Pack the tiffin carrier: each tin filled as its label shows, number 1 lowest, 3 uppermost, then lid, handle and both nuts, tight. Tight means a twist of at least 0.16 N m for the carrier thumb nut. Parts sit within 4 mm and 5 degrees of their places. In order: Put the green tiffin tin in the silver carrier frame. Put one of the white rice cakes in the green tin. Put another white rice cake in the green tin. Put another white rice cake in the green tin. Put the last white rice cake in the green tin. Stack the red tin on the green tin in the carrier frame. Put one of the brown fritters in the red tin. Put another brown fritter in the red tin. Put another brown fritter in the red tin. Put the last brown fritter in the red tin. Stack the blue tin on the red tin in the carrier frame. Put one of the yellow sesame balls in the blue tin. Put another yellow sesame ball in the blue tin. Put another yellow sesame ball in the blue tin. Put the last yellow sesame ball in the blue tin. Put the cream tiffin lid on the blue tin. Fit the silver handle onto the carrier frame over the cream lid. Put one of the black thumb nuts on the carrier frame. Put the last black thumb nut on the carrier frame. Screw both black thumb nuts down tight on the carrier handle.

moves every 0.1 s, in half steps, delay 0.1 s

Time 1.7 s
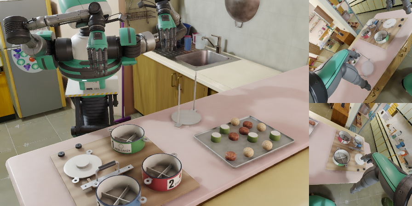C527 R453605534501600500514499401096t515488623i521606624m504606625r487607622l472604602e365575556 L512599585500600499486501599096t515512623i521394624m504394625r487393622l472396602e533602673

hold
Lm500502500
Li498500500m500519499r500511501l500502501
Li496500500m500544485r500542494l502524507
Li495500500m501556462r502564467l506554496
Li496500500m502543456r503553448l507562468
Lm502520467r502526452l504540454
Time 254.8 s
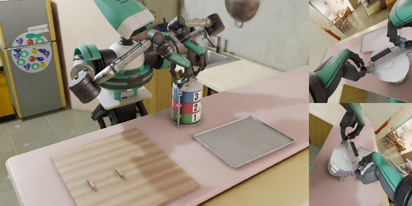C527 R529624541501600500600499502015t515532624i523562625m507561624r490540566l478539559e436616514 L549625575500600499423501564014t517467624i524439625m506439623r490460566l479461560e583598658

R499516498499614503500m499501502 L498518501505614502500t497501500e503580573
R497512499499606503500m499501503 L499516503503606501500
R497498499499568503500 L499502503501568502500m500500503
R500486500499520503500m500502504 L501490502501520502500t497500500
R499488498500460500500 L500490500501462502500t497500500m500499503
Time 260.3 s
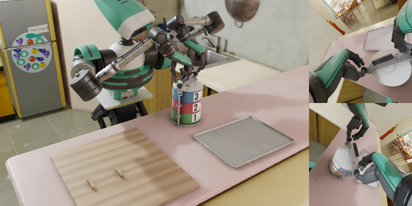C527 R529622540500600500592500540015t515532624i523562625m506562626r490540566l478539559e438618515 L549624574500600499405500531014t515468625i524439625m506438626r490460566l479461560e579587647

R498514501499576503500 L499514503503578501500
R498514501499604503500 L501514502503606501500t500501500
R499514498499612503500 L501514502503612501500
R500514496499614503500e520448512 L503514501503614501500
R501514497501612502500m500499502e538442520 L502514499501614502500t497502500
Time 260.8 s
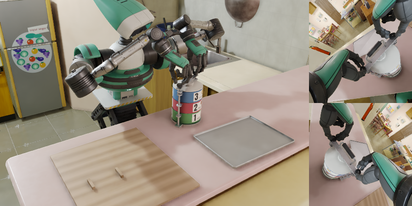C527 R529624541501600499597499478016t515532624i523562625m506563624r490540566l478539559e435613515 L549625574500600500441500581014t517467624i524439625m506438625r490460566l479461560e584601660

R500502500501582502500 L504502498498582501500
R500488500 L504488500t496501500
R499486498501476502500 L502484499500476500500t496501501m501500500
R498490496500424500500 L499488498500424500500e497454474
R496496497500398500500m500500499 L496494497499398498500t501499500
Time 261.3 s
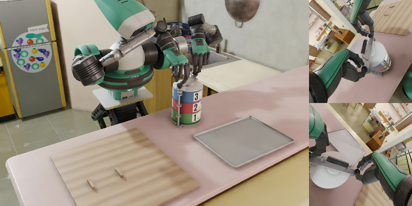C527 R529622541500600500577500436015t515532624i523562625m506562626r490540566l478539559e440604517 L550624575500600501485499599015t514469624i524439625m506438626r490460566l479461560e583609667

R496498497502390499500 L496496497498390496500
R501498497502390499500 L499498498499388498500m499500500
R504500498502390499500 L502498499499390498500e474418414
R502510499501422497500 L502508499499422498500
R500524500501468497500 L500522500499466498500
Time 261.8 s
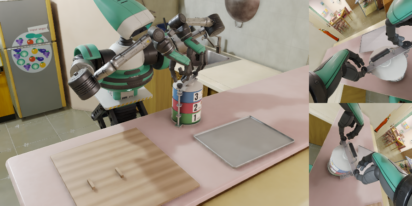C527 R529622540499600500596501529015t515532624i523562625m506562625r490540566l478539559e438617515 L549623574499600500409499542014t515468624i524439625m506439625r490460566l479461560e580590650

R499524503500524500500 L499524503500524500500
R499514503499576503500e468478495 L499514503503576501500
R498514501499604503500 L499514503503606501500
R499514498499612503500 L501514502503614501500
R498514496499614503500m500500502 L501514502503614501500m501499502
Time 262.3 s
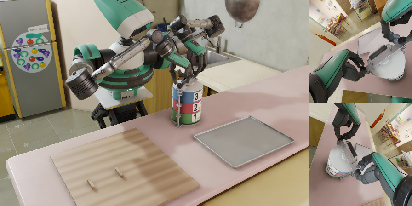C527 R529624541501600500600499498015t515532624i523562625m506562624r490540566l478539559e435615514 L549625574500600499426500567014t516468624i524439625m506439624r490460566l479461560e583597656

R499512498499614503500 L502514499503612501500
R499502498499582503500m500499503 L502504499501582502500
R500488500 L503488501t497500500
R499486498501476502500e487498498 L502486499500478500500m500498502e497482495
R499490498502426499500e462526484 L499490498499426498500e498458476
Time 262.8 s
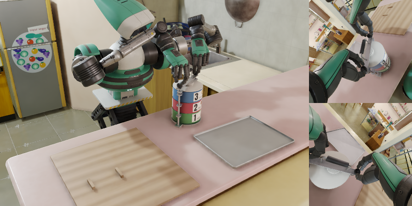C527 R529622541499600500573500431015t515532624i523562625m506562627r490540566l478539559e440605517 L550624574500600500491500600015t515468624i524439625m507438626r490460566l479461560e583608667

R496496497502398499500m500500499 L496494497499396498500t500500501m500500499e497436452
R496498497501390497500 L496496497497388499500t501500500m500501499
R500500496501388497500m500500499 L501498497499388498500
R503498496502390499500 L502498499499390498500e474416414
R502510499502422499500 L500510500499422498500
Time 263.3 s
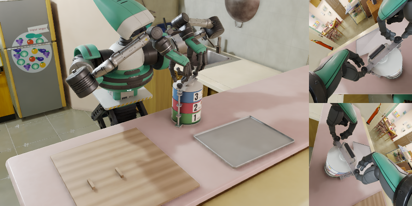C527 R528622540499600500600501509015t515532624i523562625m506561626r490540566l478539559e436615514 L549623574499600500419499559015t515468624i524439625m507438625r490460566l479461560e582594654

R500524500 L500522500501466497500
R499524503500526500500 L498524501502524499500
R498514501498576501500 L499514503503578501500
R498514501499604503500m500501501 L499514503504606503500e524582587
R499514498499612503500 L500514500504614503500e514586590
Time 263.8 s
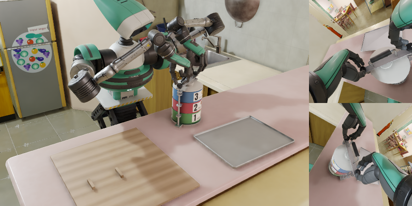C527 R529624541501600500600499508015t515532624i523562625m506562624r490540566l478539559e435616514 L549625574500600500419500559014t517468624i524439625m506439624r490460566l479461560e583596657

R500514496499614503500m500500502 L500514500503614501500e507584580
R501514497499612503500 L503514501501612502500t497500501
R500502500499582503500 L503502501501582502500m500499502
R500488500501538502500m500501503 L504488498498538501500t496499501
R499484498 L503486496
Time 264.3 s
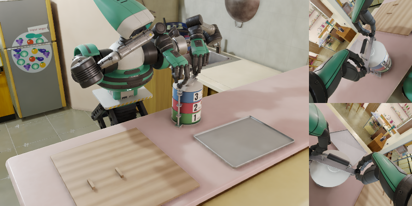C527 R529624541500600500573499431015t515532624i523562625m506562625r490540566l478539559e441605518 L549625575500600501490499599014t517468625i524439625m507438625r490460566l479461560e583609668

L499488498
Rm500499499 Lt501500499m500501499
hold
R502500499498498501500 L500500500500498500500
R502500499500468500500 L502500499500468500500
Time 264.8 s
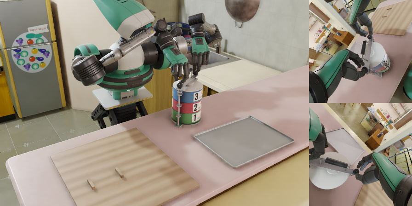C527 R529622541500600500570500429015t515532624i523562625m506561626r490540566l478539559e442604518 L549623574500600500494500600014t514468624i524439625m506439625r490460566l479461560e583609668

R500500500500424500500 L500500500500424500500
R496500497502396499500e457548480 L497498499500396500500e497438452
R495500496502388499500 L496498497499388498500
R498498496502388499500 L499498498501388497500e482410419
R502500499502390499500 L502500499501390497500
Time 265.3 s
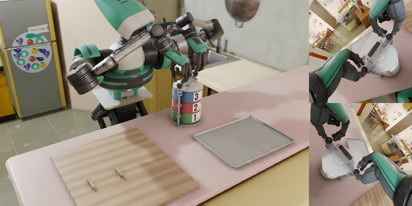C527 R529622540499600499599501488015t515532624i523562625m506561626r490540566l478539559e435612515 L549623574499600500433500574014t514468624i524439625m506439625r490460566l479461560e583598659

R503510501501422497500 L502510499499420498500
R502526499501468497500 L500524500
R500524500500526500500 L501524502502526499500
R496514502499576503500 L499516503503576501500e521554564
R498514501499604503500m500501501 L499514503504604503500e521578586
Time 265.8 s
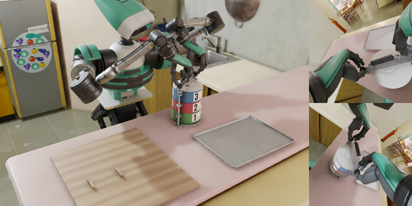C527 R529624540501600500594499534015t515532624i523562625m506561624r490540566l478539559e437619514 L549625574500600499407501536014t515468624i524439625m506439624r490460566l479461560e580589648

R499514498499612503500m500500501 L501514502503614501500m500499502e514590585
R501510497501614502500 L501514502503614501500e508588578
R501508497501614502500m500497500 L503514501503612501500e501572561
R501496497498582501500i500499500 L503504501500582500500m500498502
R501482497m500496500 L504488500t497500501
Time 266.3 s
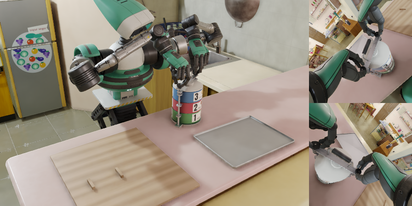C527 R529624541500600501576500435017t515532624i524563625m507564626r490540566l478539559e441605517 L549625574500600500486500599014t517468624i524439625m506439625r490460566l479461560e583609668

R498480496498478501500m499496500 L504484498500478500500t496500501
R497486499500426500500 L499488498500426500500
R495496498502396499500m500500499 L495496498499396498500t500499500m500501499e497436452
R496500497502390499500 L496496497499388498500t501500499
R501500497502390499500m500501500 L499498498499388498500
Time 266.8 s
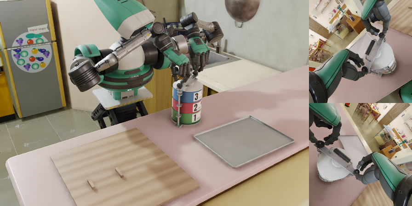C527 R528622541499600500598501478014t515532624i524561625m506560625r490540566l478539559e436613515 L549623574499600500441499581015t514468625i524439625m506438626r490460566l479461560e582598659

R504498498502390499500 L502498499499390498500e473416417
R502510499501420497500 L502510499499422498500
R500526500 L500522500501466497500
R499524503500526500500 L499522503502524499500
R498514501499576503500e468476495 L499514503503576501500
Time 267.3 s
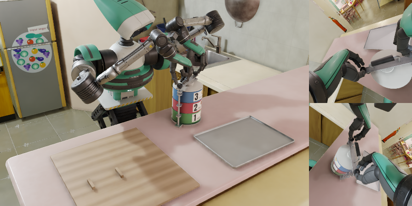C527 R529624540501600500592499540014t515532624i524561625m506560624r490540566l478539559e438620514 L549625574500600500404500530015t515468624i524439625m506439625r490460566l479461560e580588648

R498514501499604503500m501501501 L499514503503606501500
R499514498499612503500 L501514502503614501500t499500501
R501514497499614503500 L503514501503614501500
R501514497499614503500m500499502 L503512501501612502500m500500501
R499502498499582503500 L504502500501582502500t497499500
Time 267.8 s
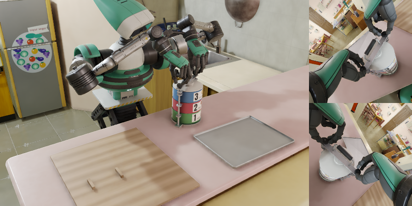C527 R529624541501600500591499458015t515532624i524561625m507563624r490540566l478539559e436610515 L549625574500600500459500591015t517469624i524439625m506439624r490460566l479461560e584605664

R499488498 L504486498m500500502e497504515
R499486498501476502500 L503484496500476500500t496499500
R499488498502426499500e462524484 L499488498497424499500
R496494497502398499500m500500499e460546481 L497496499497398499500t500501500m500500499
R496498497502390499500 L497496499499390498500t501501500
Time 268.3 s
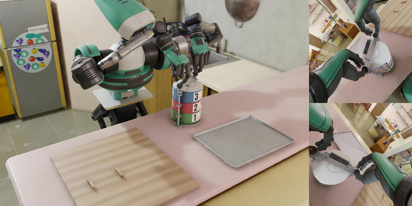C527 R529622541500600500586500450015t515532624i524561625m507562626r490540566l478539559e438607516 L550623574499600501468499595014t514467625i524439625m506438626r490460566l479461560e583605666

R501500497502388499500 L499498498499388498500
R503500496501390497500 L501498497499390498500t501500500e473416412
R502512499501422497500 L501510497499422498500
R500526500 L500524500501466497500
R499524503498526501500 L499524503502524499500
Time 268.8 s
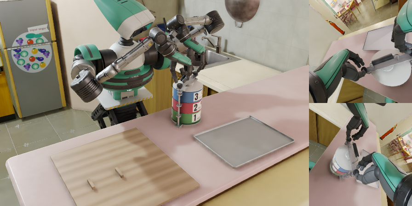C527 R529623540500600500591500542015t515532624i524561625m507562625r490540566l478539559e439621515 L549625574500600499404500528015t515468625i524439625m506438625r490460566l479461560e579586647

R499512503498576501500 L500514504503578501500
R501508502499604503500e474460498 L502514504504606503500e524582587
R503508501499612503500m499498500 L503514501503612501500e516588589
R502508499498614501500t502501500 L503512501501614502500t497499500e506586579
R502508499498612501500m499497500 L503512501501614502500
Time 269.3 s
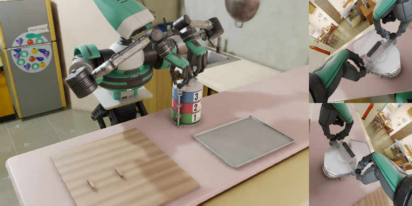C527 R529625541500600500595500468016t514531624i524562625m506564625r490540566l478539559e437610515 L549626574500600500450500586016t517469625i524439625m506438625r490460566l479461560e583604665

R502496499498580501500t502501500m500496500 L504500500500582500500t496497499
R499482498498536501500 L504484498m501500501
R499480498500478500500 L503482496498476501500t495496499
R497486499500424500500m500497499 L499488498498424501500t498498499
R496496497500396500500t499500500m500501500 L496494500499398498500t501500500e496436454
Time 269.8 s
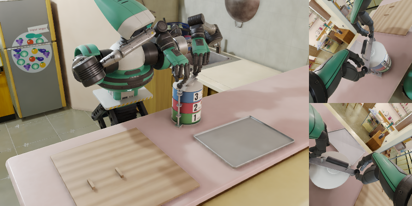C527 R529622541499600500581501442014t516532624i524562625m506560626r490540566l478539559e439608516 L550623574499600500477499597013t513467624i524439625m507438626r490460566l479461560e583606666

R496498497502390499500 L496496497498390496500m499500500
R501500497502388499500 L501498497499388498500t502501501
R503500496502390499500 L502498499499390498500e472414415
R504500498501422497500 L502498499499422498500
R500498500501466497500 L500498500501466497500
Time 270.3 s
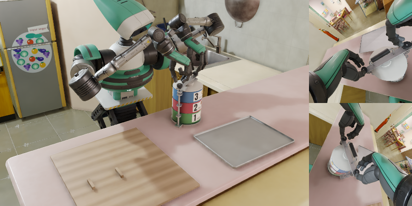C527 R529622540499600500596501529014t515532624i524561625m506561626r490540566l478539559e438618515 L549623574499600500409500542014t515468625i524439625m506438626r490460566l479461560e580589650

R499500503 L499500503502492499500
hold
R501500502500500500500
hold
R499500498
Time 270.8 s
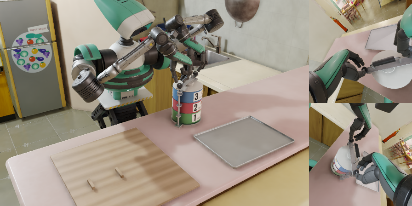C527 R529622540500600500590500543014t515532624i524561625m506561626r490540566l478539559e440619515 L549623574500600500404500527014t515468625i524439625m506438626r490460566l479461560e578585647

hold
hold
R498512501 L499510503
R498526501500502500500 L499526503
R497526499500534500500 L500526500501532502500
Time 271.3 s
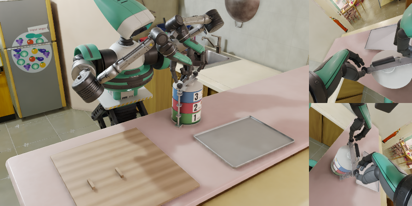C527 R529622540500600500590500543014t515532624i524561625m506561626r490540566l478539559e439620515 L549624574500600500404500527014t515468625i524439625m506438626r490460566l479461560e578585647

R497516499499578503500e467478493 L500514500501578502500
R497514499500604504500e473460496 L501514502501604502500e522582588
R499514498499612503500 L500514500503612501500m501500501
R499514498499612503500 L500514500503614501500t498500499
R499514498501610502500 L502514499501612502500
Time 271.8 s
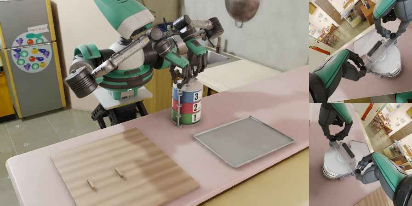C527 R529624541501600499594499467015t515532624i524561625m506562624r490540566l478539559e436610515 L549625575500600500450500587015t516468625i524438625m506438625r490460566l479461560e583605665

R499504498501580502500m501500502 L502502499501580502500
R499488498 L502488499t498499500
R499486498502476504500m501500502 L499484498500476500500
R497490499501424502500e465526485 L497488499498424501500e497456477
R496496500500398500500m499500499 L497494499499398498500t501500500
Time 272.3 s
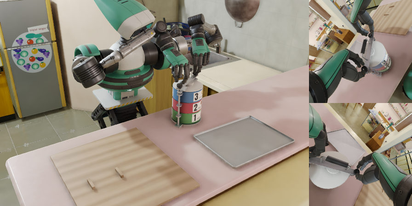C527 R529622540500600500576500435015t515532624i524561625m507562626r490540566l478539559e441606517 L550624575500600501485499599015t514468624i524439625m507438626r490460566l479461560e583608668

R496496497502390499500m499500499 L499496498499390498500
R501498497502388499500 L501498497499388498500e482412421
R504500498502390499500 L501500497499390498500
R502510499502422499500 L502508499499420498500
R500524500502466499500 L500524500
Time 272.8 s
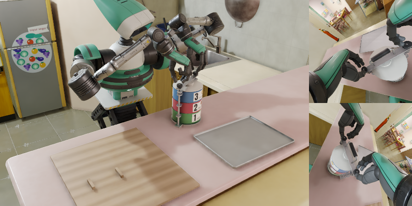C527 R529622540499600499596501528014t515532624i524561625m506562625r490540566l478539559e438618515 L549623574499600500409499542015t515468624i524439625m507438626r490460566l479461560e580588651

R501522502499526498500 L499524503502524499500
R499516503498578501500 L499514503503578501500e520554562
R498514501499604503500 L499514503504606503500m500500501e521580586
R497514499501612502500 L501514502503614501500
R499514498501614502500m500501502 L500514500503614501500t498500501
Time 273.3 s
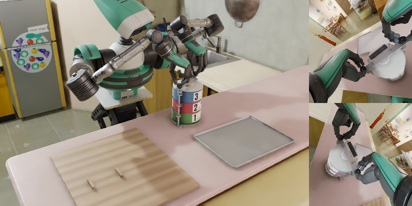C527 R529624541501600499600499498014t515532624i524561625m506562624r490540566l478539559e435616514 L549625574500600500426500567014t517468624i524439625m507438625r490460566l479461560e582595658

R499512498499612503500m501500503 L500512500503612501500t497500501
R499502498499582503500e540456519 L503502501501582502500m500499501
R499488498 L503488501t496499500
R499486498501478502500 L502486499498476501500m500499501
R499490498501424502500 L499490498497424499500e497458477
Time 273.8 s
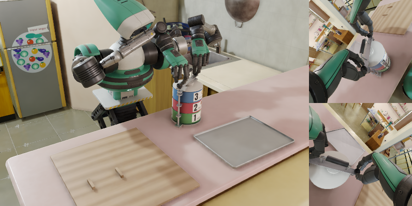C527 R529623541500600500571500429015t515532624i524562625m507562626r490540566l478539559e442605518 L550624575500600501493499600015t515468625i524439625m506438625r490460566l479461560e583609668

R497496499502396499500m499500499 L496494497499398498500t501500500m500501500e495432453
R496498497502390499500 L496496497499390498500
R498498496502390499500 L499498498499388498500t502500500e481410422
R503500496502390499500 L502500499499390498500
R504510498501420497500 L502508499501420497500
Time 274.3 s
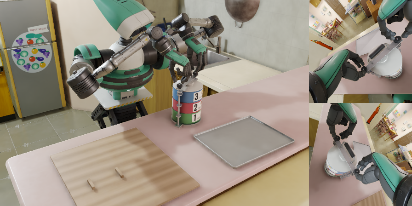C527 R528622540499600500598501518015t515532624i524562625m506562626r490540566l478539559e438618515 L549623574499600499414500550014t515468625i524439625m506439626r490460566l479461560e579588651

R501526502 L500524500
R499524503500526500500 L501522502500526500500
R499512503498578501500e467478493 L499514503501578502500m500499500e523558565
R499510503499604503500t501500500m500499500e473460496 L499514503504604503500m500499501e522578583
R500510500499612503500 L499514503503612501500
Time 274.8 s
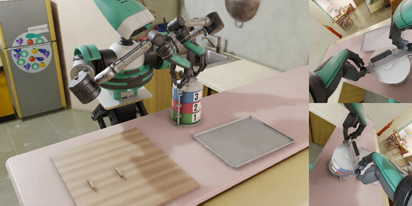C527 R529624540500600500600500508015t514532624i524561625m506563625r490540566l478539559e435616514 L549625574500600499419500559014t516468625i524439625m506439624r490460566l479461560e582595658

R501510497499614503500 L500514500503614501500
R501510497498612501500t501500500m501496500 L502514499503614501500t498501500
R498498496498582501500i500500501 L503504501501582502500m500499502
R498484496 L503490501t497500499
R498482496500478500500m499495499 L501486497500476500500
